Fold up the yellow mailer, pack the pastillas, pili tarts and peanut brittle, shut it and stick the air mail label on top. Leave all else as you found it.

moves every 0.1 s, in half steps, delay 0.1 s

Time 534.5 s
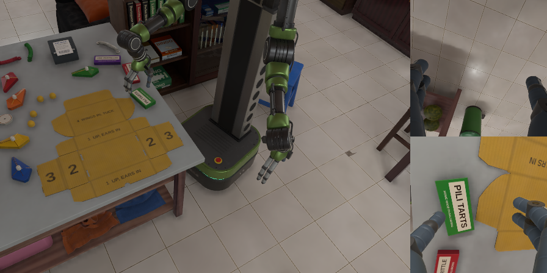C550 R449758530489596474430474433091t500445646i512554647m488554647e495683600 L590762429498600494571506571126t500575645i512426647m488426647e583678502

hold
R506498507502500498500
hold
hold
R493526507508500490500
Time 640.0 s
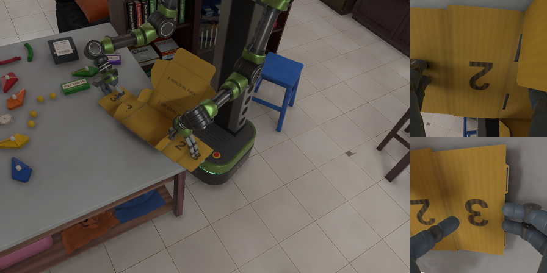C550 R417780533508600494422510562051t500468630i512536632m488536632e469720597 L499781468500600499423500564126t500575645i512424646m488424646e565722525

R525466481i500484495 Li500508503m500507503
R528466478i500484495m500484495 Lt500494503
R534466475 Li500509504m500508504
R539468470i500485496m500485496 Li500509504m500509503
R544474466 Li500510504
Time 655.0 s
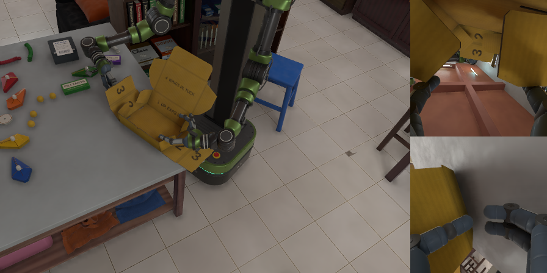C550 R419770531542572445456569557012t500485629i512514630m488514631e465720604 L489762475423512562439510422126t500565646i512398629m488441647e575724529

Lt500496500
Lt500496500i500503503
Lt500485501i500510508m500511501
Lt500475499i500518511m500520500
L502504502504502497500t500475498i500519511m500520500
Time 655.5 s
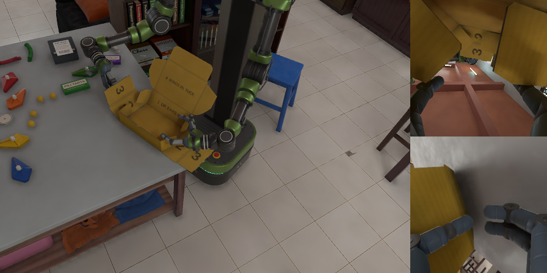C550 R419770531542572445456569557012t500485629i512514630m488514631e465720604 L490762475423512562439511422112t500552646i512401631m488447647e575724529

Lt500476495i500525511m500520497
L502502502t500480494i500529513m500520496
Lt500496499i500523510m500507499
Lt500522504i500518505m500482502
Lt500528505i500508501m500476503
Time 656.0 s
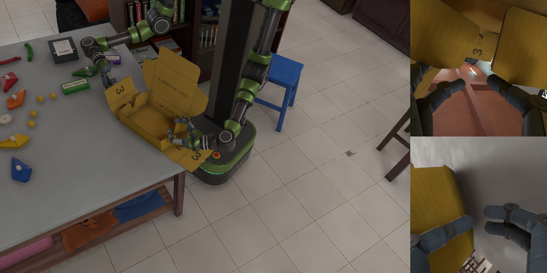C550 R419770531542572445456569557012t500485629i512514630m488514631e465720604 L490763475423512563438515423049t500519642i512431648m488476645e574724528

Lt500524502i500502499m500480501
Lt500514500i500498499m500489499
Lt500509499i500497499m500494499
Lt500508500i500497500m500496500
Lt500507500i500497500m500497500
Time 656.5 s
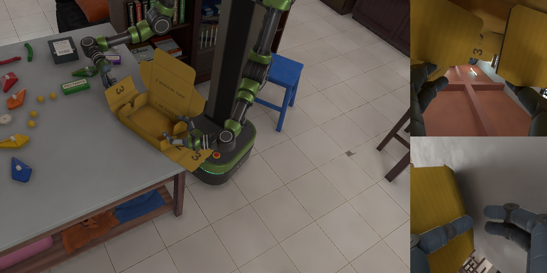C550 R419770531542572445456569557012t500485629i512514630m488514631e465720604 L490762475423512563438513422086t500546646i512437648m488450647e575724529

Lt500506500m500497500
hold
Lt500501500i500503500m500501500
Lt500497500i500506501m500505500
R514496491498498498500 Lt500492500i500510502m500509501
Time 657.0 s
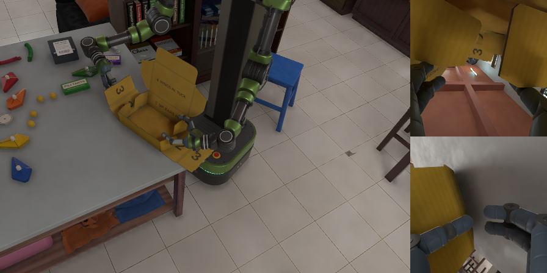C550 R419770531542572445456569557012t500485629i512514630m488514631e465720604 L490762475423512563438512422093t500550646i512433647m488447647e575724529

R536494478495496497500 Lt500494500i500508502m500507501
R556484464493494495500 Lt500501500i500503501m500501500
R564470456493492495500 Lt500502499i500498499m500502499
R567462449493488493500 L500504502t500498499i500499500m500504499
R569462447490486492500 L498506502500500500500t500489498i500503500m500511498
